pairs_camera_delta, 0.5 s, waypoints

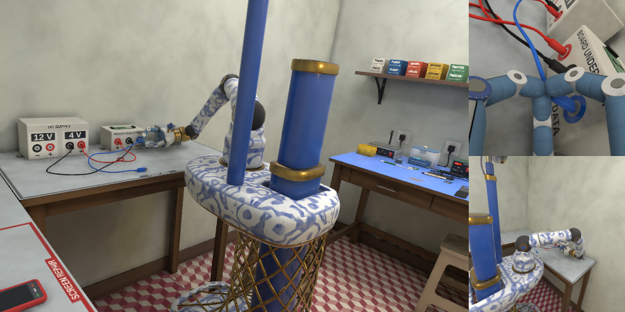R -404 -60 1418, -80 21 -56, -59 -45 67, 2, tips 0 -10 135, 10 1 133, -8 -1 133. Base. Camera 417, 12 -96 -27

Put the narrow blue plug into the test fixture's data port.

position x=-3 y=-2 z=+12 rotation rx=-0.3 ry=+0.6 rz=+0.0 grip=-2 thumb thumb_x=+0 thumb_y=+12 thumb_z=-7 index index_x=-9 index_y=-1 index_z=-6 middle middle_x=+9 middle_y=+0 middle_z=-7 | base forward=+0 left=+0 turn_left=+0.0
